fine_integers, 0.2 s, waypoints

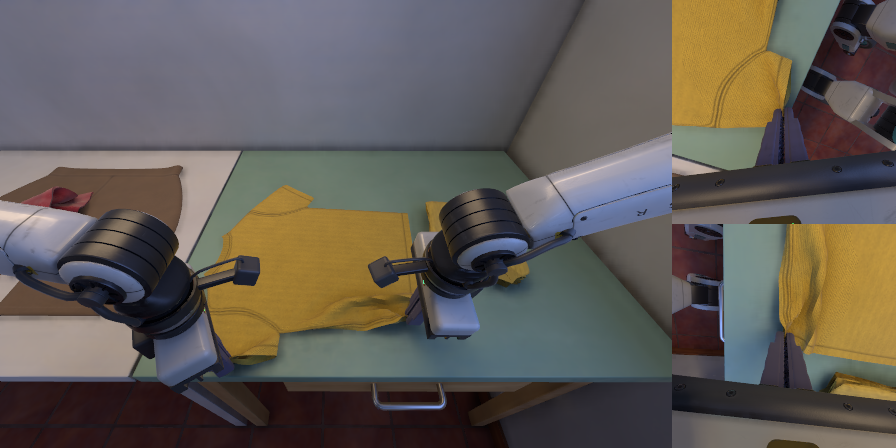R 363 -119 830, 15 0 -99, 99 4 15, 3. L 271 183 831, -2 -1 -100, -83 -55 2, 3. Base. Head 3 45. Camera 151 4 1261, 71 4 -71, 5 -100 0
36344,-11939,82959,20993,21876,1624,261,27147,18276,83101,27568,-14748,-143,326,0,0,0,525,7870

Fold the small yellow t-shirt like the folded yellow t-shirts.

35674,-11761,83056,21269,21959,1242,82,27034,18583,83199,27433,-14827,-235,53,26,-1,0,529,7882
